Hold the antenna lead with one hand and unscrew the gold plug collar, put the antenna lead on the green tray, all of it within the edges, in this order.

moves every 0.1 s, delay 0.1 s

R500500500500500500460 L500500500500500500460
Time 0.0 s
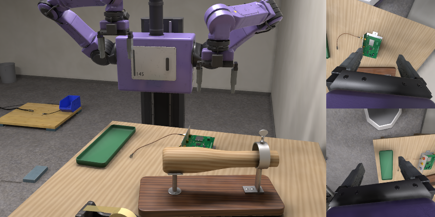C520 R459562543500600500599500483094e391517591 L544579495500600500599500483094e598526559

R503504497498497500460 L497502501500496500460
R507511492495492500460 L493504501500491500460
R513521485490484500471 L487508502500483500461
R519530478485478500500 L482511503500475500500
R523536473482474500500 L478514503500470500500e484489497
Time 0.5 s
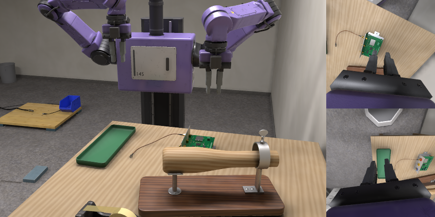C520 R462566540500600493600499494024e391518589 L541581495500600500600500496020e596525559

R525538472481472499500 L477515503500468500500
R527539471480471499500 L476515503500468500500
R527538472480470499500 L476515504500467500500
R528538472480470500500 L475515504500467500500e478488497
R528538473480470500500 L476515504500467501500
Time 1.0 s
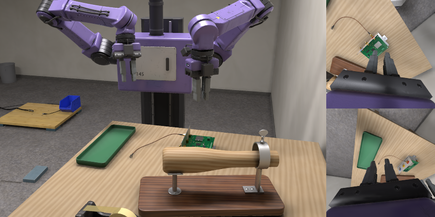C520 R472582528508594468594503534024e392522581 L531587496501600500591499541020e588519557

R529538473480470499500 L476515504500468501500
R529538473480470499500 L476515504500468501500
R529537474480470499500 L476515504499467500500
R529537474480470499500 L475514504499467500500e472490499
R529537475480470499500 L477516503500467500500
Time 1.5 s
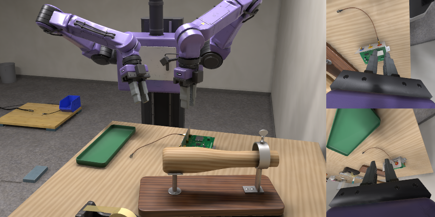C520 R484598517526583450572517567024e393529572 L521594498500600500562500578020e577514556

R529537476480470499500 L478519503500468500500
R527535478481472499500 L485526501500473500500
R524532480483475499500 L495533500500482500500
R520526484486480500500e508520484 L503535499500491501500e496507489
R516520488489484500500e508514488 L508531498e502509490
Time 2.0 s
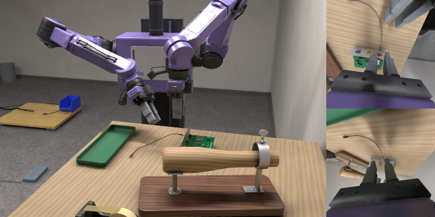C520 R496612507548569445542537583024e396540563 L515604499501600500528499596020e566512555

R511513492493489500500 L507521498e503507492
Le502504496
hold
hold
R500500500499500500500 L500500501
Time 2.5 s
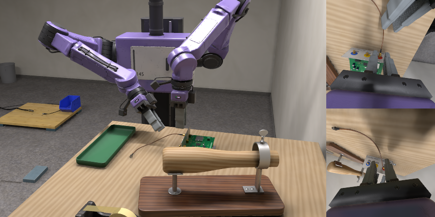C520 R499617505555564447531543585024e398544559 L516611498500600500527500596020e566514552

hold
hold
hold
R504507496500500500494 L500508500500499500496
R508513492 L501515500
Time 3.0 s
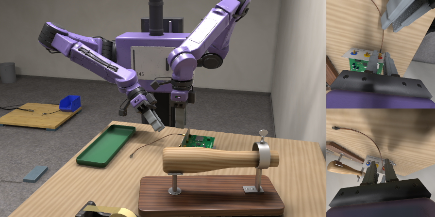C520 R499617505555564446531544584024e398544559 L517611498500600500527500596020e566514552

R510516490 L501521499
R509515491 L501520499
R507512494 L501517500
R505508496 L501512501
R503505498500499501500 L500508500
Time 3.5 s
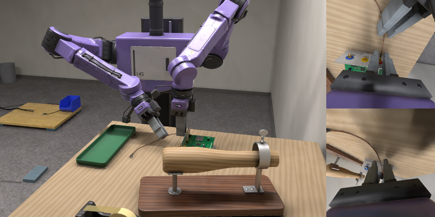C520 R503623501555564446531544584018e402548556 L517619498500600501526500597016e564516549

R502502498500499501497 L500505500
hold
R501500500500500500500
L500500500
R500500500500500500494 Le502502499
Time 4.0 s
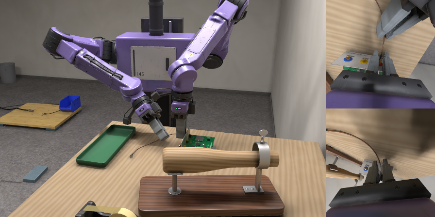C520 R504624501555564447530544584015e404549555 L517620498500600500526500597016e564517548

hold
R500500500500500500497
hold
R500500501500500500497
hold
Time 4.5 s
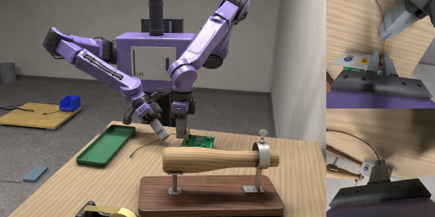C520 R504624501555564447530544584001e404549555 L517620498500600500526500597016e564517548

R500500500
R500500500500500500504
hold
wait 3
L500500500500501500484
hold
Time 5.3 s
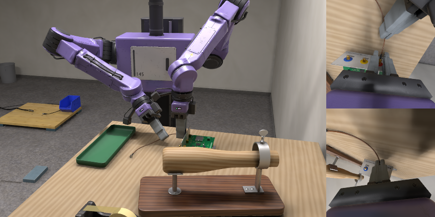C520 R504624501555564447530544585002e404549555 L517620498500600500526500597016e564517548

hold
hold
L500500499496500501500
L499500499488499503500
L499500498482500504500
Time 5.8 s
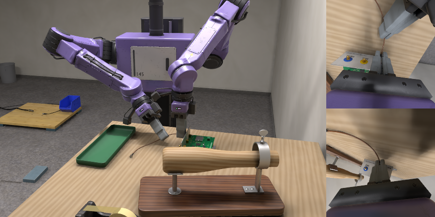C520 R504624501555564447530544585002e404549555 L517620498499600500527501596008e565517548

L499499498478500505500e493478525
L498499498478500506500
L498499498478500507500
L498499499482500506500
hold
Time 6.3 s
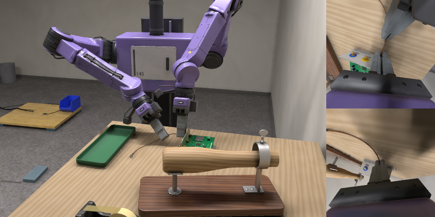C520 R504623501555564447530544584002e404549555 L517620497492595470525531592008e560509558

hold
L499499500
L499499500499500500500
hold
hold
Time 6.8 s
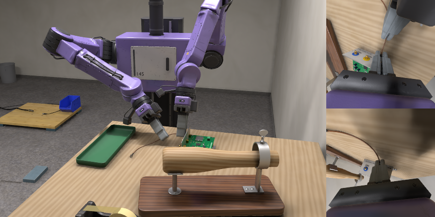C520 R504624501555565447530544585002e404549555 L517620497489592461524540588008e553506563

hold
L499499500500500500510
L499499500500500500508
hold
hold
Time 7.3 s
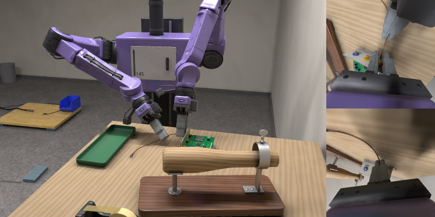C520 R503624501555564447530544584002e403549555 L516620497490591461524541588016e553506563

L500500500502500500500
L501501500513500496500e526513480
L501501501527500492500
L503502503542500488500e521535452
L504501504552500486500e486541448
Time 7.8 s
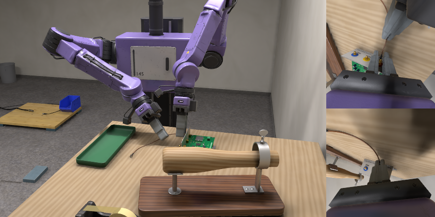C520 R503623501555564447530544584002e403549555 L517620497493596471525529592016e559509558

L501499506557500486500e455547450
L496497507555501487500e448557451
L495497505546501490500
L497498503531502493500
L500500501518501495490
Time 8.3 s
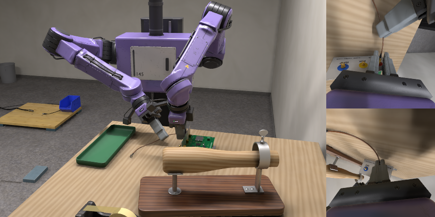C520 R503624501555564447530544584002e404549555 L517620499512590543523455587016e548528538

hold
hold
L500500501501500500500
L500500501493500502500
L499499500478500506500
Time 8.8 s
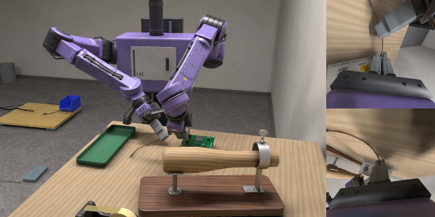C520 R504624501555564447530544585002e404549555 L517620499516581556521441578008e544536534

L499499498463500510500e529442537
L499499497452500513500e544439547
L498497497448500515500
L498497497448500515500
L497497497452500514500
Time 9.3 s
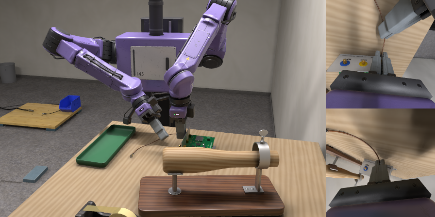C520 R504623501555564447530544584002e404549555 L517621498504599510526490596008e555517548

L498496498465500511500
L498496500478500507507
L499497500490500503500
L500498501498500500500
L501501501513500496500
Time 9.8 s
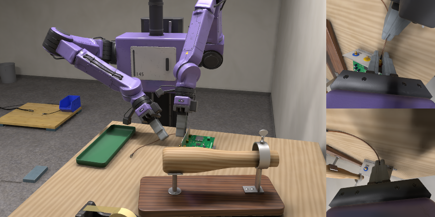C520 R503624500555564447530544585002e404549555 L516620497489592461524540588015e547505566

L501501501529500492500
L503502502542500488500e525532447
L504501503550500486500e496541445
L502499505554500486500e471550445
L498498505553500487500e464561446
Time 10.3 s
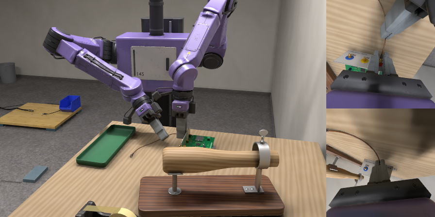C520 R504624501555565447530544584002e404549555 L518621498501600499526501597015e554513552

L498497504546501489500e468563453
L499499502532502492500e478551467
L501500501519501495491
L500500502509501497500
hold
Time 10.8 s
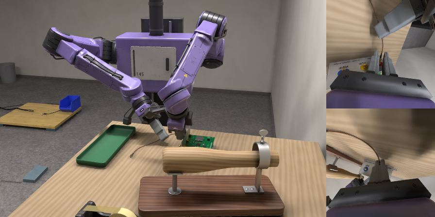C520 R504624500555565447530544585002e404549555 L517620499514583554522444580008e543534535

hold
L499500501494500501500
L499500500479499506500
L499499498464499510500e526443537
L499499497452499513500e544437548
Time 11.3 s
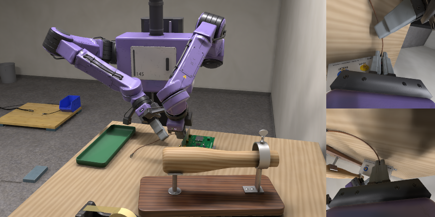C520 R504624501555564447530544585002e404549555 L517620499514585551523447582008e544532536

L499498497447500515500e552444552
L498497497447501515500e535453554
L497497497452501514500
L496496499464501511500
L497496500478501507507
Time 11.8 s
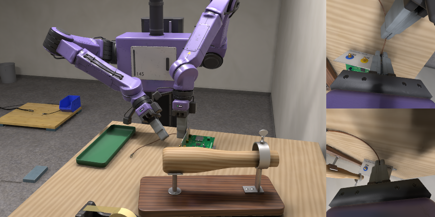C520 R504624501555565447530544584002e404549555 L517621497496598480526520595008e557510557

L497496501489500504500
L500498501497500501500
L502501501510500497500e512506487
L502502501526500493500
L502502502540499489500e523530452
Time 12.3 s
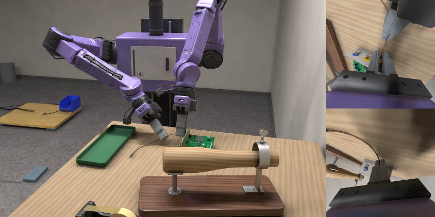C520 R503623501555564447530544584002e404549555 L517620497490592463525538589015e550505564

L503501503550500486500e495539446
L501499505555500485500e467548446
L498498506554501487500e459559446
L497498505548501489500e465565452
L499499502534501492500e477554465
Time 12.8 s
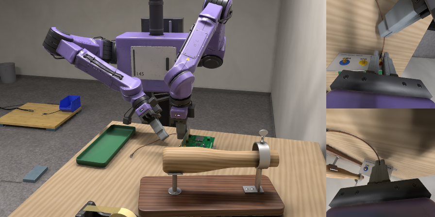C520 R503624501555564447530544584002e404549555 L518620499508596528524471593015e548521544

L501500501520501495491
L500500501509501497500
hold
hold
L499500501496500501500
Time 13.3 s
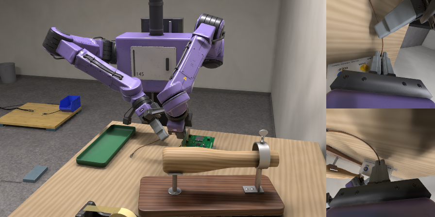C520 R504624501555564447530544585002e404549555 L517620499515581556522442578008e542536534

L498499500481500505500
L498499499466499509500e522444536
L499499498453499513500e539436547
L499498497448500515500e547442552
L498497497448501515500e532451555
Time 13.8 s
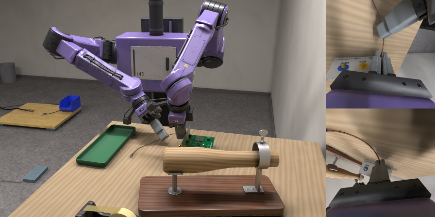C520 R504624501555564447530544584002e404549555 L517621499508595529524470592008e548522543

L497497497452501514500
L496497498459500512500
L497496499474500508500
hold
hold
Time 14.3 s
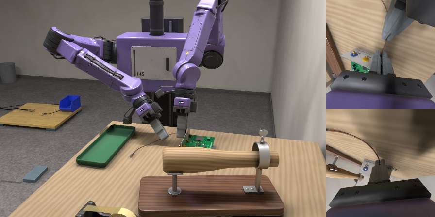C520 R504624501555565447530544585002e404549555 L517621497490593464525538589008e547506564

hold
hold
L499497501499500500500
hold
L499498501499500500507
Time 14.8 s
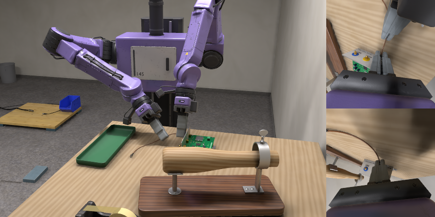C520 R504624500555565447530544585002e404549555 L517621497490592462524540589008e546505566

hold
hold
R500500500
L501501500505500499500
L501501501518500495500
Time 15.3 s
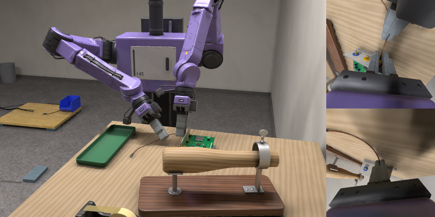C520 R503624501555564447530544584002e403549555 L516620497489591461524541588015e546505566

L501501502533500491500
L503501502545500487500e515534448
L503500503552500486500e484543446
L500498504554501486500
L498497505552501487500
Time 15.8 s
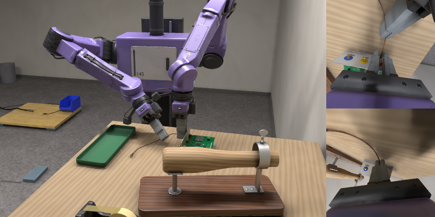C520 R504624501555565447530544584002e403549555 L518621498502600504525496597015e553514551

L499498504542501490500
L501500502528501493491
L501500501515501496500
hold
hold
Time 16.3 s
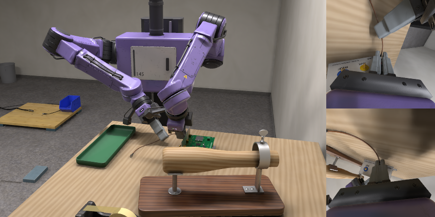C520 R503624500555565447530544585002e403549555 L517620499515582555522443579008e543535535

hold
L499500501491500503500
L499499499475500507500
L499499498459499511500e529439542
L499499497449499513500e546438550
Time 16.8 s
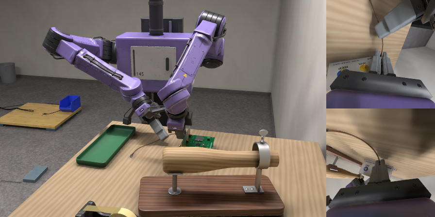C520 R504624501555564447530544585002e403549555 L517620499513587548523450583008e544531537

L499498497446500515500e548447553
L497497497448501515500
L497496498455501514500
L497496499469501510500
L497496500482500506507
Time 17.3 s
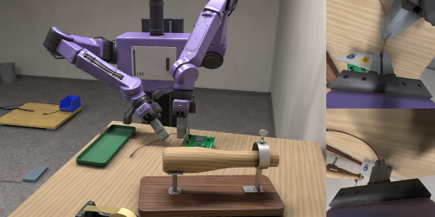C520 R504624501555565447530544585002e403549555 L517621497494597476526525593008e554508559

L498497501
hold
hold
hold
hold
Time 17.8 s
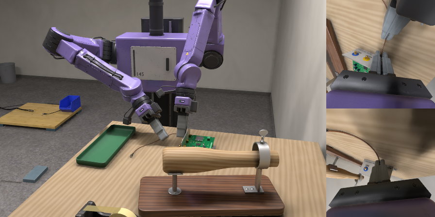C520 R504624500555565447530544585002e404549555 L517621497489592461524540588008e548505565

L500499501504500499500
L501501500517500495500
L502502501531500491500e533523459
L503502502544500487500e514534449
L503500504552500485500e480542447
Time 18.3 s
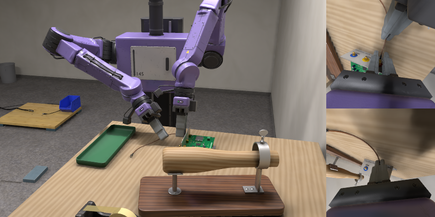C520 R503623501555564447530544584002e403549555 L517620498494597475525526593015e554508559

L500498505555500486500e462553446
L497497505553501487500
L498498504543501490500
L499499502529502493491
L500500501515501496500
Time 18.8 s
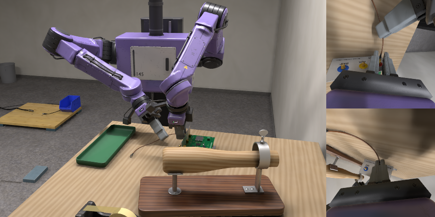C520 R503624501555564447530544584002e404549555 L517620499512588545523453585015e545529538

hold
L500500501
hold
L499500501491500503500
L499499499475500507500
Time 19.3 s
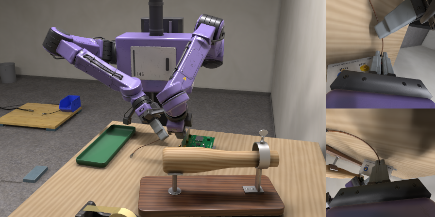C520 R503624501555564447530544585002e404549555 L517620499515581556522442578008e542536534

L499499498460499511500e530438542
L500499497449500513500e546437550
L499498497446500515500e548446553
L497497497448501515500
L496496498455501514500
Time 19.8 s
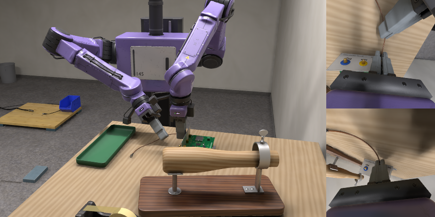C520 R503623501555564447530544584002e403549555 L517621498503600505526494596008e554515549

L497496499468500510500
L497496500482500506507
L498497501492500503500
hold
hold
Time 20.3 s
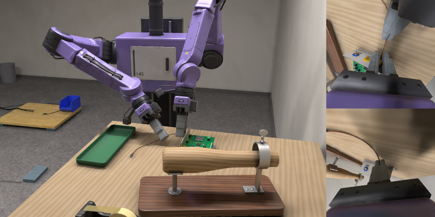C520 R503624501555564447530544585002e404549555 L516620497489592461524540588015e547505566

L501501500505500498500
L501501500518499494500
L501501501533499490500e533524457
L504501502546499487500e513535447
L504500504554500486500e480544445
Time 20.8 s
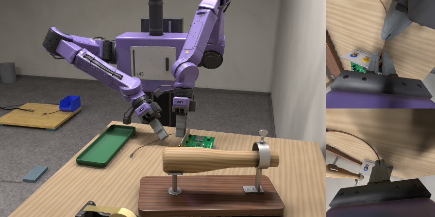C520 R503623501555564447530544584002e403549555 L516620498494597475525525593015e553508560

L500499505555501486500e463554446
L496497506552501487500
L497498504541501490500
L500499502527501494491
L501500501514501497500
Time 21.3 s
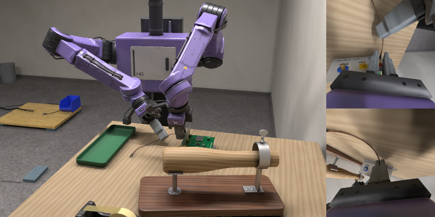C520 R503624501555564447530544584002e404549555 L517620499513588546522452585015e544529538

L500500501506501498500
L500500501
hold
L499500500489500503500
L499499499473499508500
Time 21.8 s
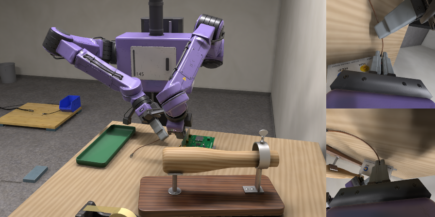C520 R503624501555564447530544585002e404549555 L517620499516581556522441578008e542536534

L499499498458499512500e531436544
L500498497449499514500e547437551
L499497496447500514500e547448553
L498497497450501514500e526458552
L496497497454501514500
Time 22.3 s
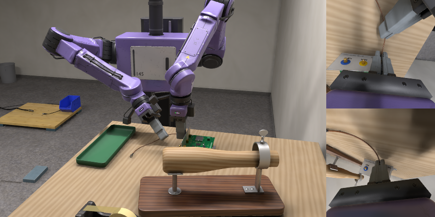C520 R503623501555564447530544584002e403549555 L517621498502600504526495597008e554515550

L497496499467501511500
hold
L498497501494500502500
hold
hold
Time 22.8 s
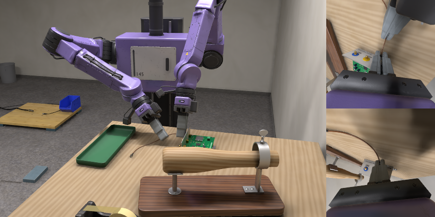C520 R503624500555564447530544585002e404549555 L517621497489591461525540588008e548505565

hold
hold
hold
R499499501
hold
hold
R500500501
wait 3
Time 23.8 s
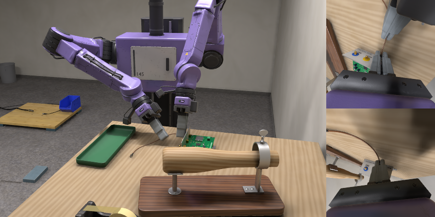C520 R503624501555565447530544585002e403549555 L517621497489591461524540588008e547505565

L499497501500500500507
hold
hold
L500500501
L500501500504500499500
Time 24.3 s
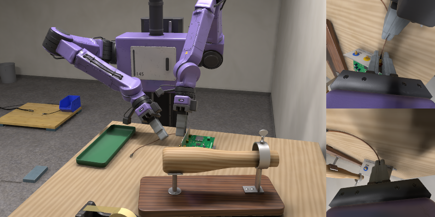C520 R503623501555564447530544584002e403549555 L516620498489591461524540588015e548505566

L500502500517500495500e526512476
L501501501531500491500
L503501503544499488500e515534448
L504500504553499486500e483542446
L501499505555500486500e462552446
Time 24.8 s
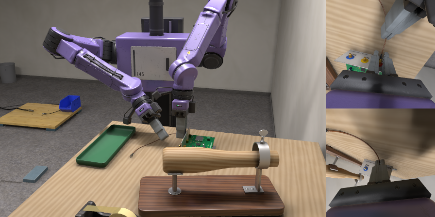C520 R504624501555565447530544584002e403549555 L517621498500600495525505597015e556511555

L497497505553501487500
L497498504542502490500
L499499502529502493491
L501500502516501496500
hold
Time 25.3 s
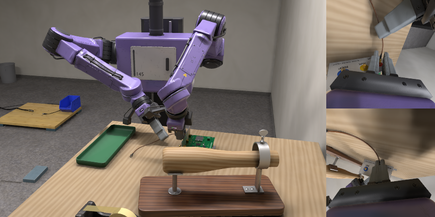C520 R503624501555565447530544585002e403549555 L517620499514583554522444580007e543533536

L500500501
R500499501
L499500501490500503500
L499499499474500507500
L499499498459500511500e530438542
